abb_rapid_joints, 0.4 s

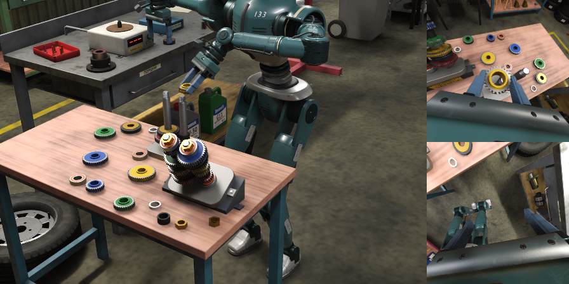R joints 109 89 -81 132 -70 110 -133, 279 -348 301, -1 0 -100, 0 -100 0, 110. L joints 99 45 -94 120 -123 64 64, 515 95 276, 66 -26 -70, -36 -93 1, 49. Torso joints 416. Base. Camera 1636 1449 985, -60 -66 -46, -73 68 -2
T_ROB_R: MoveAbsJ [108.6,88.7,-81.3,131.8,-70.3,110.1,-133.3], vmax, fine, tool0;
T_ROB_R: g_MoveTo 110.0;
T_ROB_L: MoveAbsJ [98.9,45.1,-93.9,120.4,-122.8,64.1,64.0], vmax, fine, tool0;
T_ROB_L: g_MoveTo 49.2;
Set_torso [415.6];
Set_base [0.0,0.0,0.0];

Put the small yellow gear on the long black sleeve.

T_ROB_R: MoveAbsJ [108.7,88.7,-81.3,131.9,-70.3,110.0,-133.3], vmax, fine, tool0;
T_ROB_L: MoveAbsJ [97.1,43.4,-94.0,119.2,-123.5,60.8,61.2], vmax, fine, tool0;
T_ROB_L: g_MoveTo 39.3;
Set_base [0.2,0.1,0.0];
